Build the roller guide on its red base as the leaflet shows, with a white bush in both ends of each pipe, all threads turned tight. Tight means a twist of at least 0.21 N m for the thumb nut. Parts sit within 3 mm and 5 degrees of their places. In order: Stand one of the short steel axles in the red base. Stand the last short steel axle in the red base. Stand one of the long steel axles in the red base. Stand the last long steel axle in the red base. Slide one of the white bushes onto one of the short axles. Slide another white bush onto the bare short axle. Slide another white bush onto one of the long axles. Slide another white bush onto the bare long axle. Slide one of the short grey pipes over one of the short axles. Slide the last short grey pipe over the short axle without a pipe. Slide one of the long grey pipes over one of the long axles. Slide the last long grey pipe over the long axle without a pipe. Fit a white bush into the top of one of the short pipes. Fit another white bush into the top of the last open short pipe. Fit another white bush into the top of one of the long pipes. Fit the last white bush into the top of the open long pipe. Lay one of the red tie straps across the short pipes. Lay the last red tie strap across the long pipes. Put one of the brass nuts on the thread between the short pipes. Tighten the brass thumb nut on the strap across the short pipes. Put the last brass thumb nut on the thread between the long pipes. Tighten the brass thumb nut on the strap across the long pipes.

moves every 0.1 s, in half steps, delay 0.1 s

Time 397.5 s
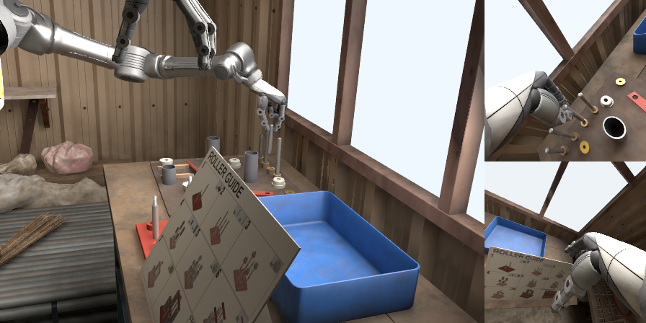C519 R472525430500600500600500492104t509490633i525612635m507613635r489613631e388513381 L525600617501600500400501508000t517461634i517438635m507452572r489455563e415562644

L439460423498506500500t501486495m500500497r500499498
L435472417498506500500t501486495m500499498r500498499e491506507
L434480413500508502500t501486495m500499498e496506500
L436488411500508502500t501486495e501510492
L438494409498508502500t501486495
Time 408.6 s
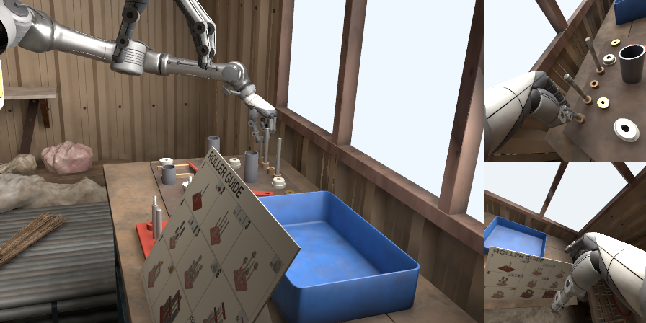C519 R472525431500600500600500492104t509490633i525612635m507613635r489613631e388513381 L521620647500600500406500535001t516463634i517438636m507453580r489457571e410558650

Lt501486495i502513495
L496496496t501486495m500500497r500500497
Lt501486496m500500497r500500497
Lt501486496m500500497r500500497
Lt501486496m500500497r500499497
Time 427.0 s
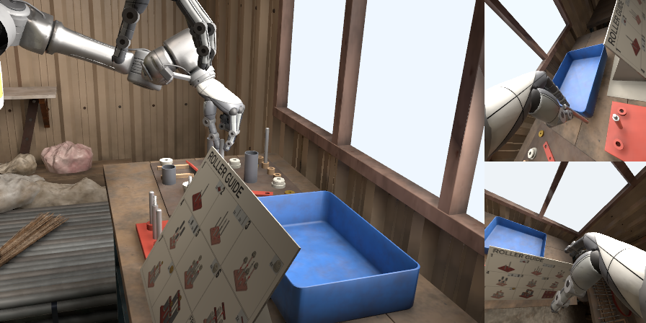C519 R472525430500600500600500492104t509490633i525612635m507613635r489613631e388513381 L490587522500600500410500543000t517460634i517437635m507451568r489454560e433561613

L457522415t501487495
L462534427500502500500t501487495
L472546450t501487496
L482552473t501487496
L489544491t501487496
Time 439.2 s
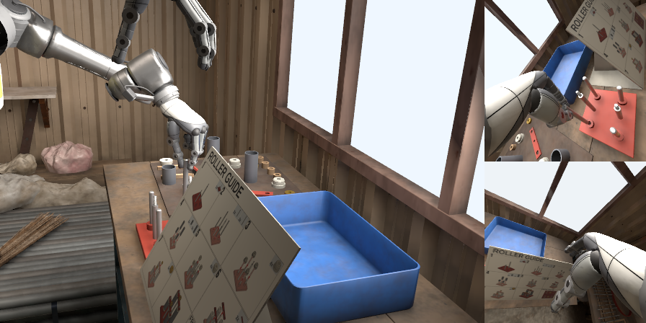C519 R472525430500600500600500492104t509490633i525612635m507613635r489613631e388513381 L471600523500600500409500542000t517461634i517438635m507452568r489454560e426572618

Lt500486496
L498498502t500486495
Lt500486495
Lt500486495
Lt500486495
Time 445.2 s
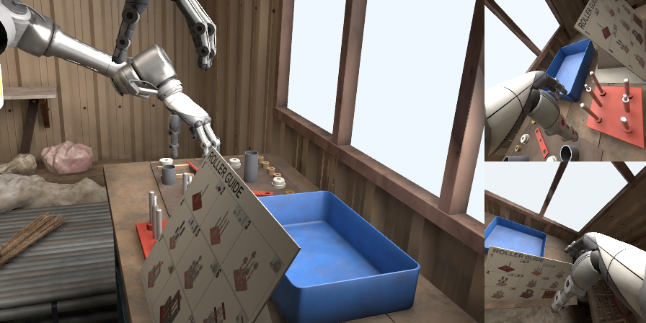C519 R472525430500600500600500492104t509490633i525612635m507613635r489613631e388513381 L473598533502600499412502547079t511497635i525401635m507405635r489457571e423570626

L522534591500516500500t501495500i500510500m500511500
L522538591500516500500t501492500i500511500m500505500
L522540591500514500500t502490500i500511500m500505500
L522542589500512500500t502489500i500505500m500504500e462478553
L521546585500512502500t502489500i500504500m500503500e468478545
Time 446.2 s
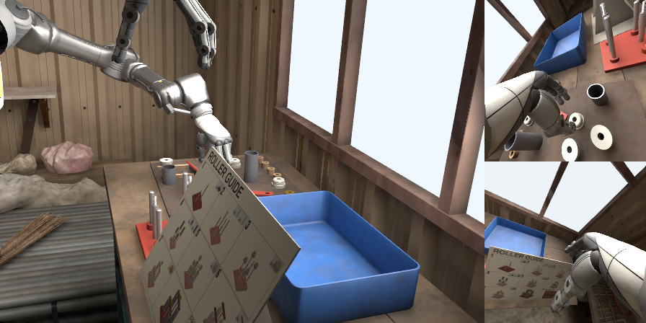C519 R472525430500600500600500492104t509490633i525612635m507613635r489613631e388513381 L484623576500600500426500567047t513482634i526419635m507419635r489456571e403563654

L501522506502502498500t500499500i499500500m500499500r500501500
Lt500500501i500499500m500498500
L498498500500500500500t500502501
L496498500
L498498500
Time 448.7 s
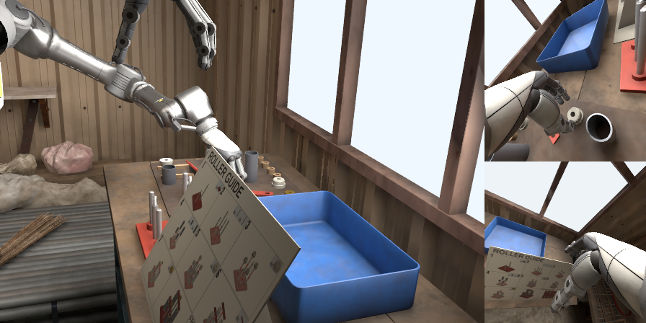C519 R472525430500600500600500492104t509490633i525612635m507613635r489613631e388513381 L491627561500600500412500548044t514480634i525419635m507419635r489457571e410576640

L496532502t501494500i500504500m500505500
L498532502t501494500
L498520500t501495500i500504500m500505500
L498506500t501495500i500504500m500505500
Lt501496500i500504500
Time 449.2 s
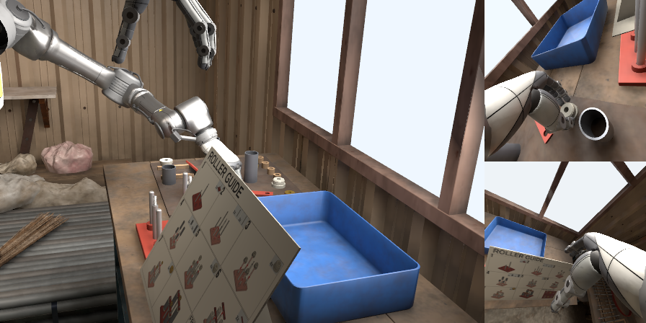C519 R472525430500600500600500492104t509490633i525612635m507613635r489613631e388513381 L491634561500600500412500548033t515473634i525424635m507424635r489457571e408580638

L498498502t500500499i500504500m500499500
Lt500501500i500504501m500499500
Lt500498500i500499500m500501500
Lt501492499i500500499m500504499r500499499
Lt501490498i500501499r500500497
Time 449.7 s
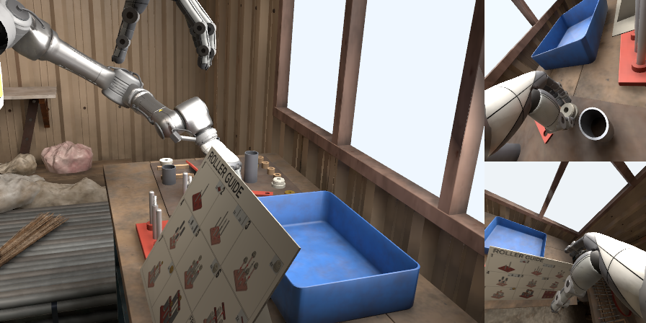C519 R472525430500600500600500492104t509490633i525612635m507613635r489613631e388513381 L491634561500600500412500548031t515473635i526427636m507425635r489457571e408580638

Lt501493498r500500497
L496498502t500494499i499503500m500504499r500500497
Lt500493498i499504499m500505498r500500497
Lt500493498r500500497
Lt501492498i500504499r500500497
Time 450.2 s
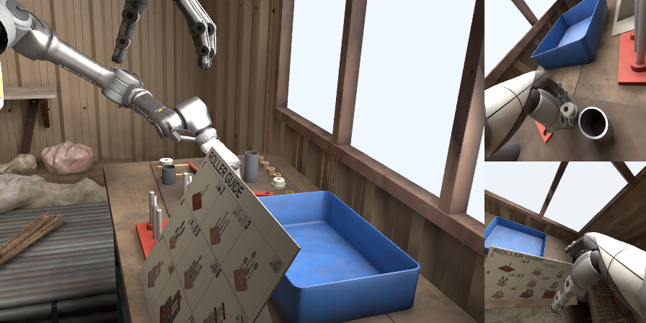C519 R472525430500600500600500492104t509490633i525612635m507613635r489613631e388513381 L491634561500600500412500548029t515471634i525427635m507426635r489457567e408580638

Lt501491498m500505499r500499497
L498490502t501491498r500499497
L498474500t501491498r500499497
L493450491t501490498i499504499r500499498e516476505
L486428475t501490498r500499498e522470500
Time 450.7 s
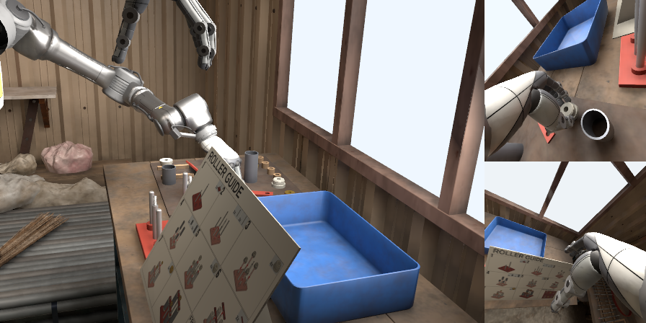C519 R472525430500600500600500492104t509490633i525612635m507613635r489613631e388513381 L491631561500600500412500548028t515471634i526427635m507426635r489455562e408579639

L479416460t501490498m500506498r500498499e527472492
L473412446t501489498i499505499e533474481
L469416436t501489498e538478471
L466422431500498500500t501489498e541480462
L462430425t501489497
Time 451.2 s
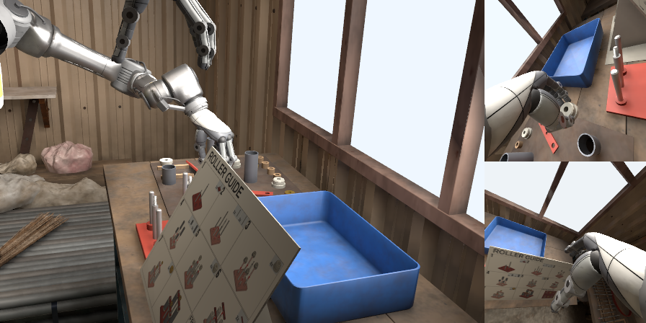C519 R472525430500600500600500492104t509490633i525612635m507613635r489613631e388513381 L484609547500600500412500548028t515471634i525427635m507426635r489453561e415572636

L459436419t501489497
L459444415t501489497
L456454411t500489498
L454468408t500489498
L452480406t500489498
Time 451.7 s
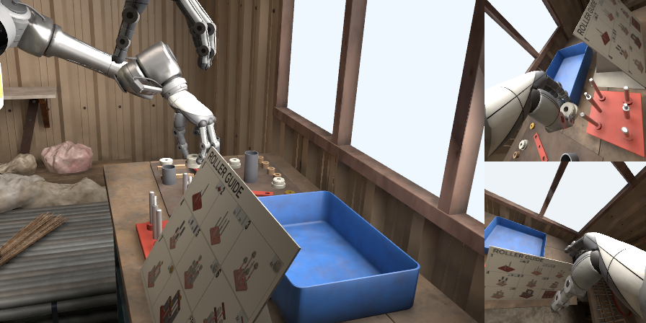C519 R472525430500600500600500492104t509490633i525612635m507613635r489613631e388513381 L473594524500600500412500547028t515471634i525427635m507426635r489453561e426569621

L452494406500498500500t500489497
L454512406t500489497e517512410
L457532413t500489497e507518421
L464550429t500489497
L474554452t500489497
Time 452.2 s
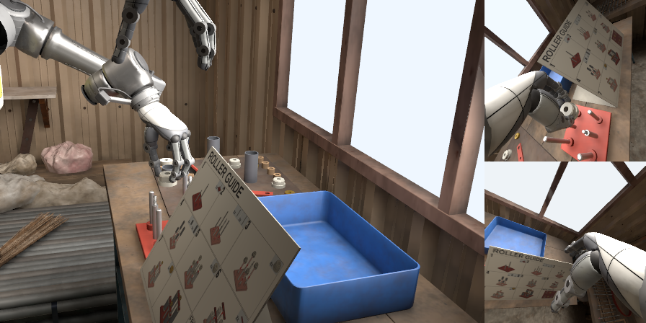C519 R472525430500600500600500492104t509490633i525612635m507613635r489613631e388513381 L462598498500600500411500546028t515471634i525427635m507426635r489453561e432572597

L486546477t500489498
L494530495t500489498
L496514502t500489498
Lt500489497
L498498502t500489497
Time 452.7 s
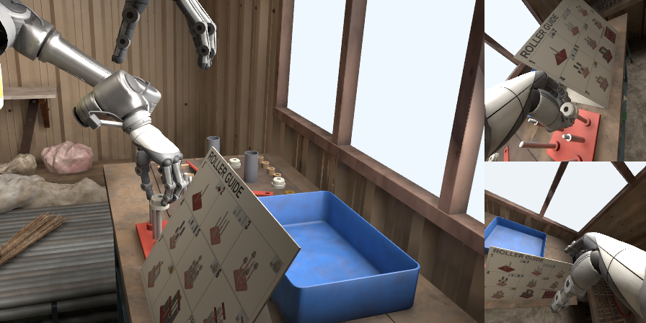C519 R472525430500600500600500492104t509490633i525612635m507613635r489613631e388513381 L459607493500600500411500547028t515471634i525427635m507426635r489453561e429578592

Lt500489497
Lt500489497
L496500502502500500500t500489497
L494502502t500489497
L496504502t500489498
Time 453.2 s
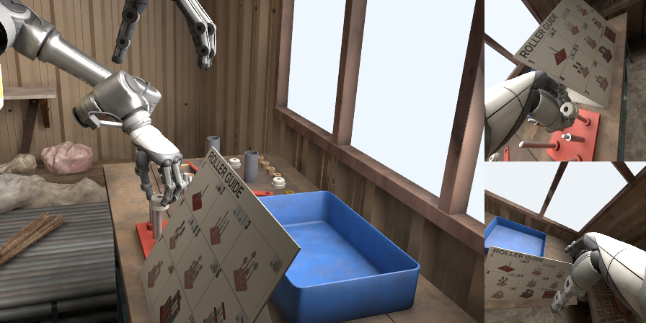C519 R472525430500600500600500492104t509490633i525612635m507613635r489613631e388513381 L459607493500600501412500547028t515471634i525427635m507426635r489453561e429578592

L496506502t500489498
L498506502t500489498
L498506502t500489497
L498506502t500489497
L498508502t500489497
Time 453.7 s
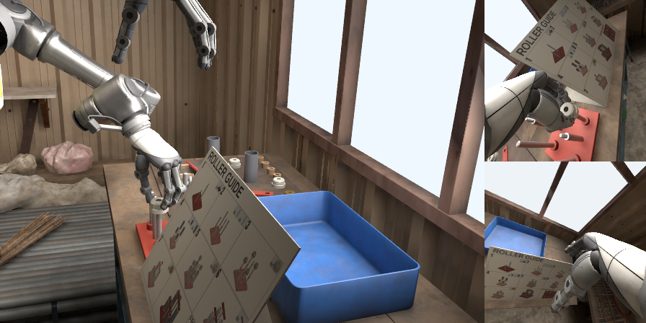C519 R472525430500600500600500492104t509490633i525612635m507613635r489613631e388513381 L459609493500600501411500547028t515471634i525427635m507426635r489453561e428579592

L498508502t500489497
Lt500489497
L496500502t500489498
Lt500489498
L498498502t500489498
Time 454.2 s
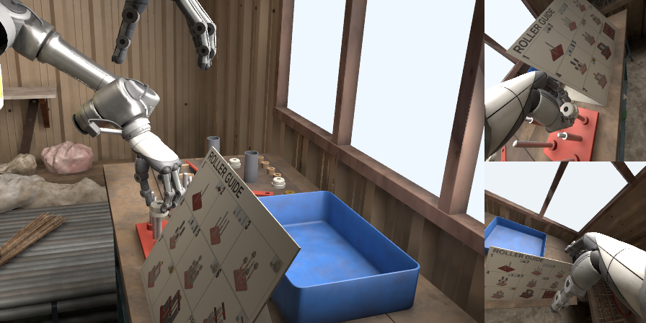C519 R472525430500600500600500492104t509490633i525612635m507613635r489613631e388513381 L459611493500600501411500547028t515471634i525427635m507426635r489453561e428580592

Lt500489497
L498506502t500489497
L498522502t500489497
L498544502t500489497
L498566502t500489497e482524504
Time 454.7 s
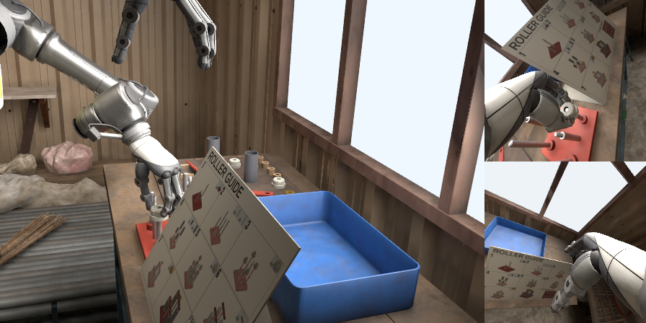C519 R472525430500600500600500492104t509490633i525612635m507613635r489613631e388513381 L459615493500600501412500547028t515471634i525427635m507426635r489453561e427581592

L496570502t500489498e482524502
L498552502t499489498
L498532502t500495499i500503499m500503499
L498514502t500500499i500499500m500500501
Lm500499500
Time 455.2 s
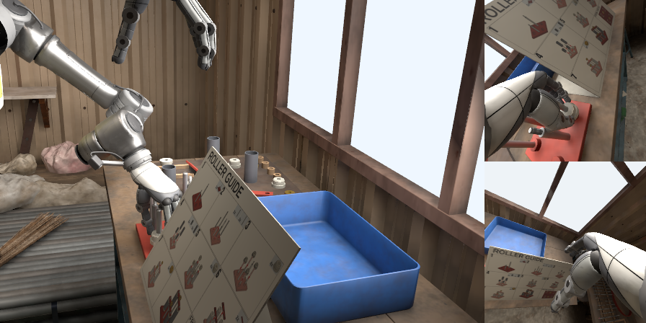C519 R472525430500600500600500492104t509490633i525612635m507613635r489613631e388513381 L459629493500600501412500547029t515471634i526427635m507426635r489453561e423587593

Lt500500499i500499500
Lt500501500i500499500m500499499
Li500498500m500499500
Lt499505500i500495500m500495500
Lt499506500i500494500m500494500r500502505
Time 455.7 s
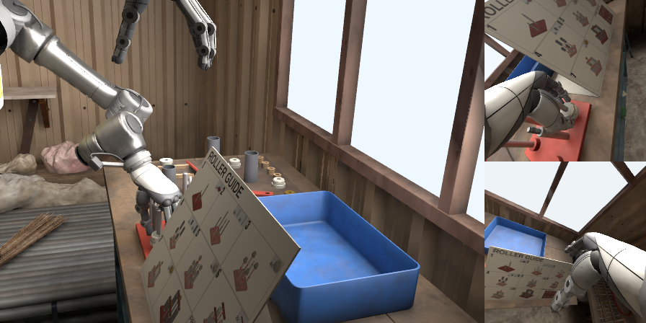C519 R472525430500600500600500492104t509490633i525612635m507613635r489613631e388513381 L459629493500600501411500547033t515473634i526425635m507424635r489453561e422587593

Lm500496500r500503507
L498496502m500499500r500503507
L498482502r500501506
L498464502
L498438502
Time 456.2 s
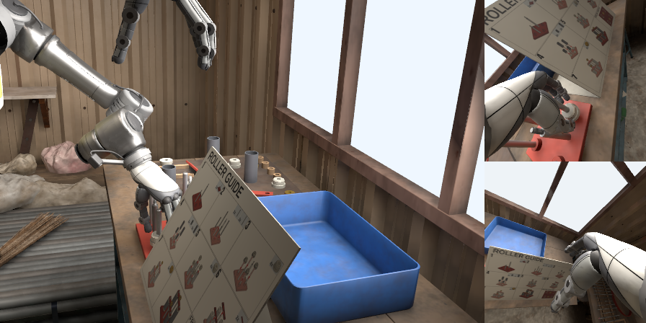C519 R472525430500600500600500492104t509490633i525612635m507613635r489613631e388513381 L459627493500600501411500547044t514479634i526419635m507419635r489457570e423587593

L500414504500498502500r500500501e528460496
L507404515e532450503
L519404531500496500500e529450516
L534418551500494500500
L548438570500492500500
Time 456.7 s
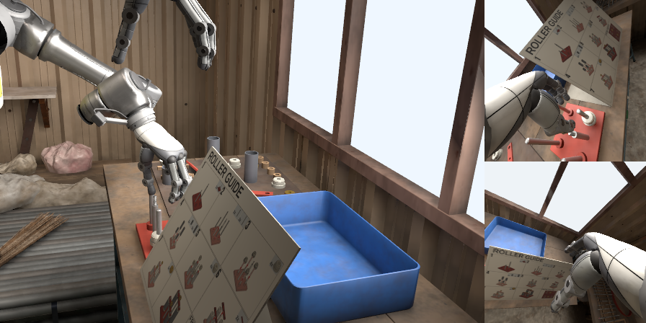C519 R472525430500600500600500492104t509490633i525612635m507613635r489613631e388513381 L462604498500600500410500544044t514479634i526419635m507419635r489457571e429577594

L555460582500490500500
L557478585500488500500
L560492587500488500500
L562500587500490498500
L560506589500490498500e487486557
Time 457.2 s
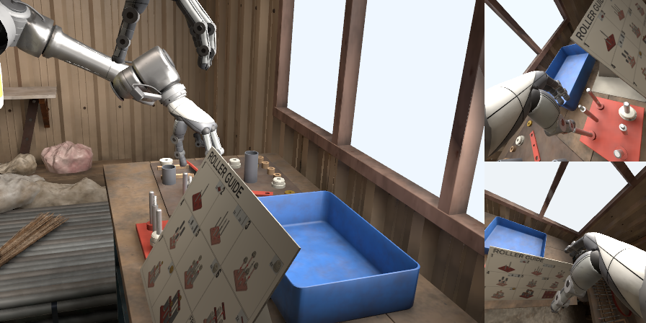C519 R472525430500600500600500492104t509490633i525612635m507613635r489613631e388513381 L478597520499600500406499535044t514479634i526419635m507419635r489457571e429571610

L560510589502488500500e486486553
L560512589500488500500e486488545
L560514587500488500500
L560514587500488498500
L560516587500488498500
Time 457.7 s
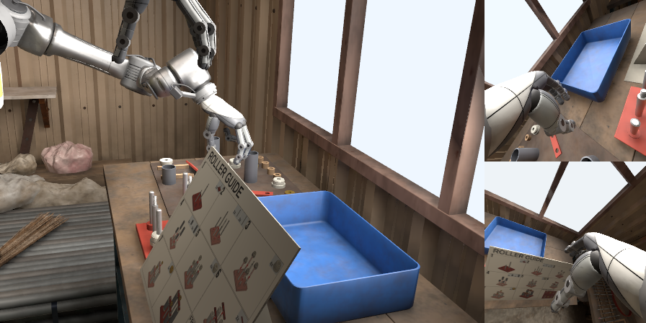C519 R472525430500600500600500492104t509490633i525612635m507613635r489613631e388513381 L495600543499600500403499525044t514479634i526419635m507419635r489457571e425567624

L558518587500490498500
L560518587500490498500
L557522585500488498500
L557526585500488498500
L557528583500490498500e501494506
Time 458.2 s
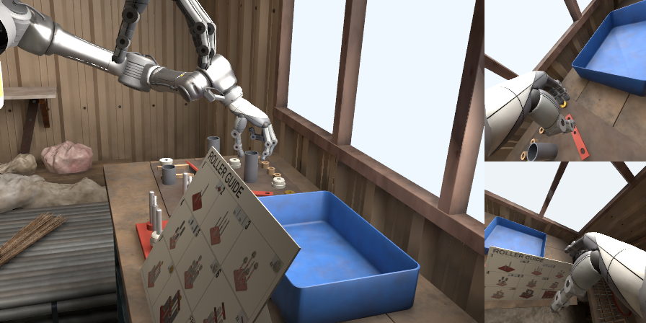C519 R472525430500600500600500492104t509490633i525612635m507613635r489613631e388513381 L512606567499600500401499515044t514479634i526419635m507419635r489457571e422566631

L557530583500490498500e504492502
L555536582500488498500
L553542578500490498500
L546552568502492498500
L537556557502492498500
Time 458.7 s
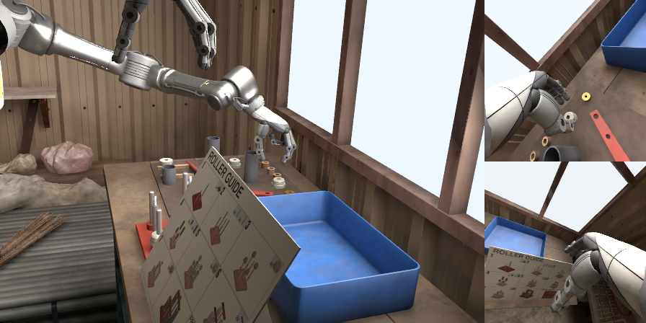C519 R472525430500600500600500492104t509490633i525612635m507613635r489613631e388513381 L527617589499600500400499506044t514479634i526419635m507419635r489457571e422565632

L523550534
L509536515500498498500
L500520504
hold
hold
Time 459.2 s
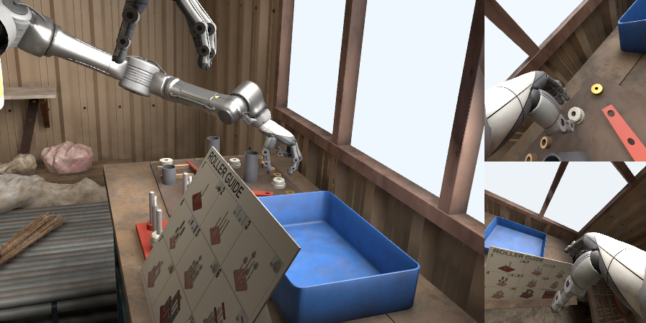C519 R472525430500600500600500492104t509490633i525612635m507613635r489613631e388513381 L532627595500600500400500503044t514479634i526419635m507419635r489457571e423569627

hold
hold
hold
L496512500
L496524500t500499500i500501500m500502500
L498532500t501496500i500504500m500505500
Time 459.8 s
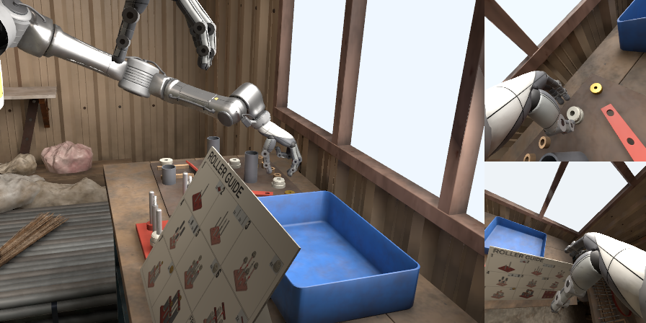C519 R472525430500600500600500492104t509490633i525612635m507613635r489613631e388513381 L532629595500600500400500503044t514479634i526419635m507419635r489457571e423569627

L498530500m500505500
L498520500t501496500i500504500m500505500
Lt501497500i500504500m500505500
Lt500497500i500504500m500505500
L496498500t500497500i500504500m500505500
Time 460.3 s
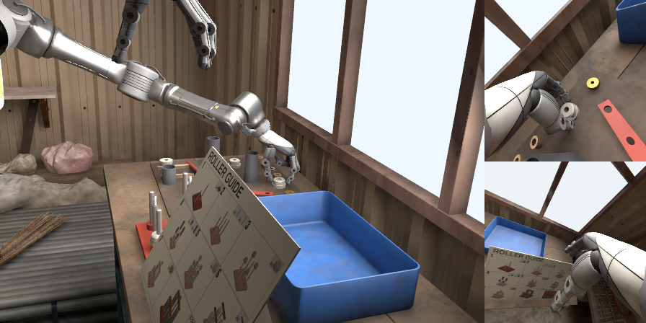C519 R472525430500600500600500492104t509490633i525612635m507613635r489613631e388513381 L532635595500600500400500503031t515474634i526426635m507427636r489457571e423572624

Lt500501500i500504500m500501500
Li500505500
Lt500498500i499500500m500502499
Lt501492499i499500500m500504499r500500499
L496496502t501489498i499501499m500505498r500500497
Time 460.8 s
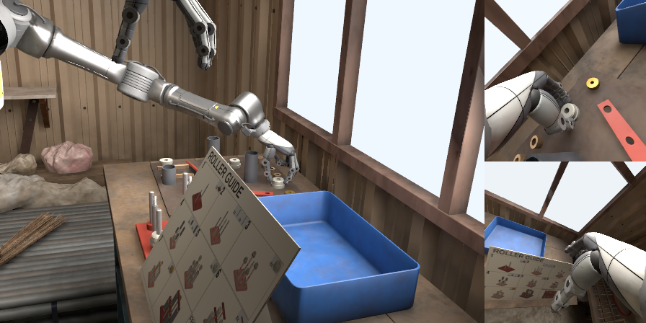C519 R472525430500600500600500492104t509490633i525612635m507613635r489613631e388513381 L532635595500600500400500503030t514475634i525428636m507429635r489457571e423572624

L496484502t501491498i500503499
L492466499t501492499i500504499m500506499r500500497
L477448486t500492498m500506498r500500497e496482524
L455440472500502500500t500492498r500500497
L437444461500506500500t501491498i500504499r500500497
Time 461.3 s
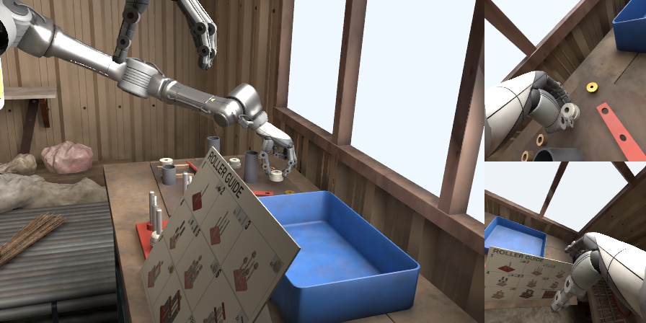C519 R472525430500600500600500492104t509490633i525612635m507613635r489613631e388513381 L529627593501600500400501503028t515473634i526428635m507429636r489456566e422570628

L424452450500506502500t501489498r500499497
L419462443500506502500t501488498i499505499m499506498r500499497
L419468441498508502500t501488498r500499497
L419472439498508502500t501488498r500499498
L418474437500506502500t501489498m500507498e493504507
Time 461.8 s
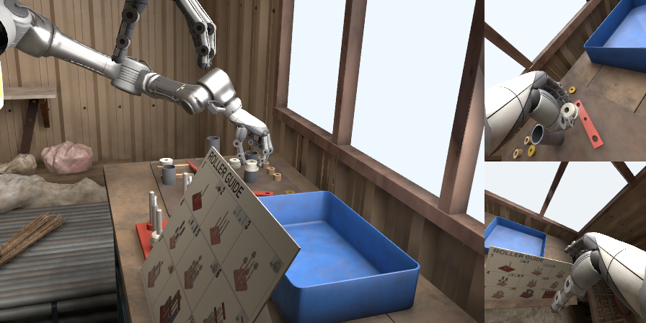C519 R472525430500600500600500492104t509490633i525612635m507613635r489613631e388513381 L509615578501600500400501509028t515473634i525429635m506429635r489455562e415571638

L420476434500506502500t501489498r500498499e498504500
L422476432498508502500t500489498e499508494
L422474430498508502500t500488498e505510486
L424474430500508502500t500488497e510510479
L424476426500508502500t500488497e516512471
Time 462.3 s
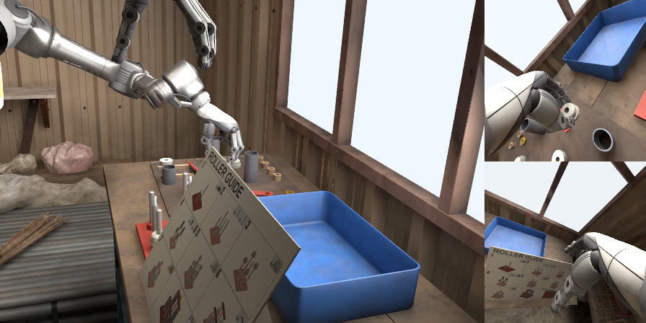C519 R472525430500600500600500492104t509490633i525612635m507613635r489613631e388513381 L488609560501600500401501515028t515473635i525429635m507429636r489453560e413573638

L426476426500506502500t500488497e519512464
L427474424500506502500t500488497
L431474423500508502500t500488498
L431476421500508502500t500488498
L431480421500508502500t500488498
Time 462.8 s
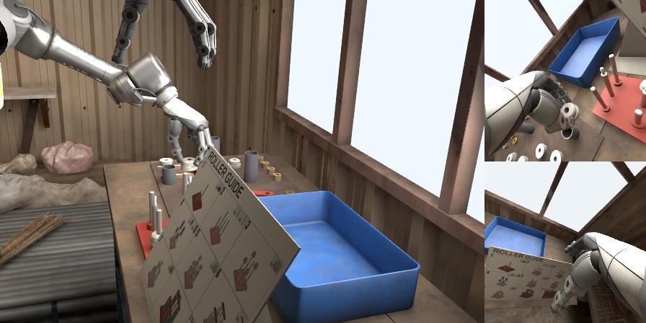C519 R472525430500600500600500492104t509490633i525612635m507613635r489613631e388513381 L469602540501600500402501522028t515473634i525429635m507429636r489453560e418576629

L435484421498506500500t500488497
L437492421498506500500t500488497e522512432
L446510432500506502500t500488497
L460522451t500488497
L476532472500504502500t500488497
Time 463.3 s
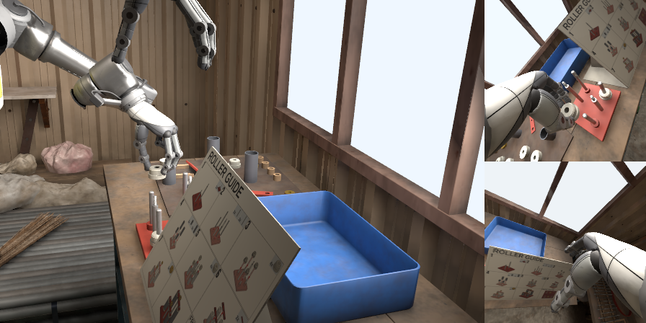C519 R472525430500600500600500492104t509490633i525612635m507613635r489613631e388513381 L453602519500600500404500527028t515473634i525429635m507429636r489453560e423580611

L491530491t500488497
L496518500t500489497
Lt500489498
L498500502t500488498
Lt500488498
